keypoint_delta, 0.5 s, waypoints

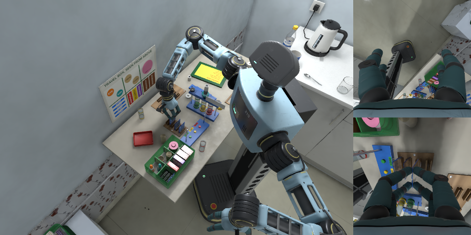R -6 1080 766, 18 97 -15, -76 24 60, 0, tips 19 -7 130, 19 9 131, -19 8 130, -19 -7 131. L 192 871 159, 0 100 1, -99 0 11, 112, tips 19 66 131, 19 -66 131, -19 -66 131, -19 66 131. Base. Camera 1190, 1 82 57, 100 -1 0

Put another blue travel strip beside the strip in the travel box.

R479442385505498498498501503t500504498i500493497m500493497r500507497 L499500499 B500500500
